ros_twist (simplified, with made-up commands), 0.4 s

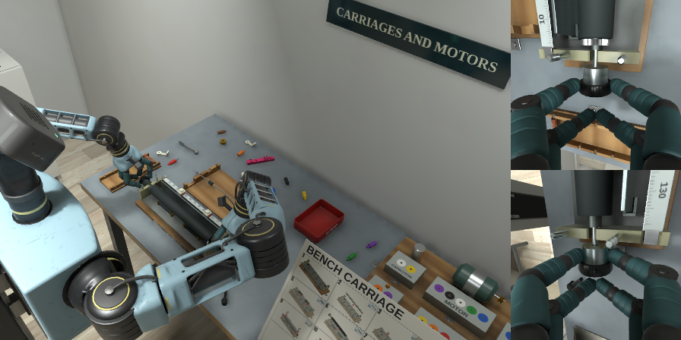R 437 -95 73, -40 8 -92, 92 -1 -40, 22, tips 19 -19 131, 19 19 130, -19 6 128, -19 -6 128. L 431 315 77, 29 -8 -95, -96 0 -29, 28, tips 19 21 130, 19 -23 131, -19 -7 126, -19 7 126. Base. Camera -60 -666 1039, 54 52 -66, 71 -71 3

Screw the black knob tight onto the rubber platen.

right_twist: {linear: {x: 0.002, y: 0.004, z: -0.002}, angular: {x: 0.01, y: 0.56, z: -0.02}}
right_gripper: {position: 0.006}
right_thumb: {thumb_x: 0.001, thumb_y: 0.004, thumb_z: -0.002}
right_index: {index_x: 0.000, index_y: 0.000, index_z: 0.000}
right_middle: {middle_x: 0.000, middle_y: -0.004, middle_z: -0.001}
right_ring: {ring_x: 0.000, ring_y: 0.004, ring_z: -0.001}
left_twist: {linear: {x: -0.004, y: 0.000, z: -0.001}, angular: {x: -0.01, y: -0.48, z: -0.01}}
left_gripper: {position: 0.013}
left_thumb: {thumb_x: 0.000, thumb_y: 0.000, thumb_z: 0.000}
left_index: {index_x: 0.000, index_y: 0.000, index_z: 0.000}
left_middle: {middle_x: 0.000, middle_y: 0.000, middle_z: 0.000}
left_ring: {ring_x: 0.000, ring_y: 0.000, ring_z: 0.000}
cmd_vel: {linear: {x: 0.000, y: 0.000}, angular: {z: -0.002}}
